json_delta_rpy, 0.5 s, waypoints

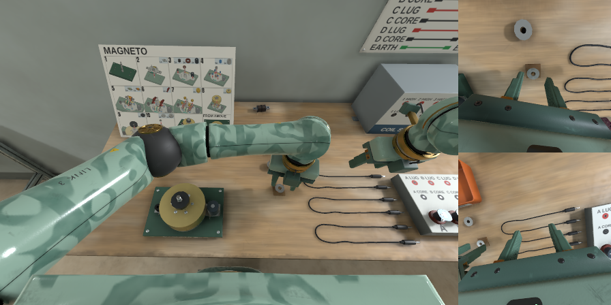R 395 -363 122, 26 0 -97, -1 -100 0, 56. L 370 -157 50, -1 -1 -100, -27 -96 1, 44. Base. Head 0 55. Camera 140 0 538, 57 0 -82, 0 -100 0

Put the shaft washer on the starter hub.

{"right": {"position": {"x": -0.1, "y": 0.0, "z": 0.0}, "rotation": {"roll": -0.1, "pitch": 0.0, "yaw": 0.0}}, "left": {"position": {"x": 0.8, "y": 3.4, "z": -28.0}}}
